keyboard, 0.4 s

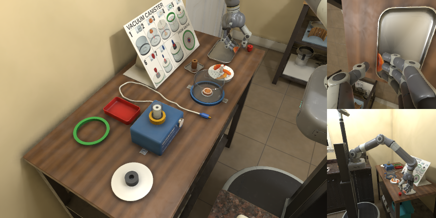R 372 738 1154, 22 97 -11, -86 25 44, 32, tips 0 -44 176, 30 10 178, 0 11 178, -30 10 178. Base. Camera 776, 0 73 68, 100 0 0

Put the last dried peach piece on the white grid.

> d6 r9 s3 k3 l6 x1
